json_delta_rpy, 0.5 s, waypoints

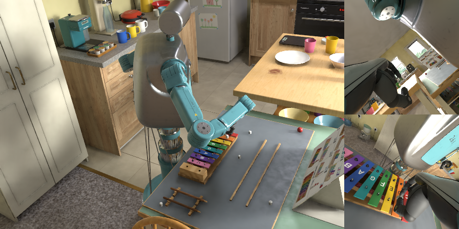R 280 -257 99, 1 -1 -100, -65 76 -1, 2, tips 18 34 106, 19 57 109, 7 45 63. L 158 321 182, 59 -49 -64, -49 41 -77, 19, tips 16 -23 106, 17 -71 108, 7 -44 74. Base. Camera 46 -1584 1098, -1 84 -54, 99 -5 -9

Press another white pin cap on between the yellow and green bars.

{"right": {"position": {"x": -9.5, "y": -6.7, "z": -9.0}, "rotation": {"roll": 0.1, "pitch": 0.7, "yaw": 0.2}, "grip": 0.00, "thumb": {"thumb_x": 0.0, "thumb_y": 6.6, "thumb_z": -3.5}, "index": {"index_x": 1.1, "index_y": -8.5, "index_z": -4.7}, "middle": {"middle_x": 0.0, "middle_y": 0.0, "middle_z": -0.1}}, "left": {"position": {"x": 0.3, "y": 0.2, "z": -0.1}, "rotation": {"roll": 0.0, "pitch": 0.1, "yaw": 0.0}, "thumb": {"thumb_x": -0.1, "thumb_y": -0.1, "thumb_z": -0.1}, "index": {"index_x": 0.0, "index_y": 0.0, "index_z": -0.1}, "middle": {"middle_x": 0.0, "middle_y": 0.1, "middle_z": -0.5}}}
